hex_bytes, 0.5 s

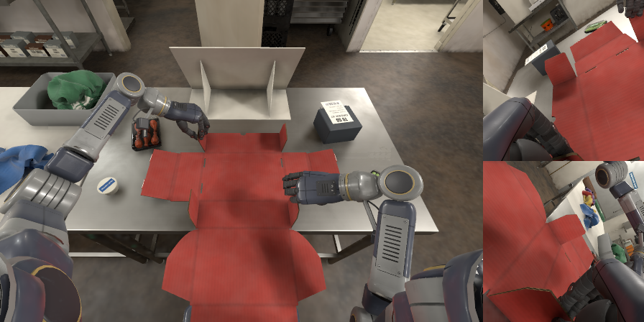R 146 526 248, -21 91 37, -98 -19 -8, 0, tips 15 41 123, 21 53 126, 4 53 125, -11 66 122, -31 80 111. L -136 523 461, 21 98 -3, -96 20 -18, 0, tips 13 -38 124, 18 -49 124, 4 -53 124, -12 -56 122, -28 -60 109. Base. Head 0 55. Camera 604, 0 82 57, 100 0 0

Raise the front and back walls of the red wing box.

800800800800800800FFF80080080080080080080080080080080080080080080095B8278338C8391904FEC8137F47FE7FB80D7FA7FC7F280D8008008008067F280B800800800800800
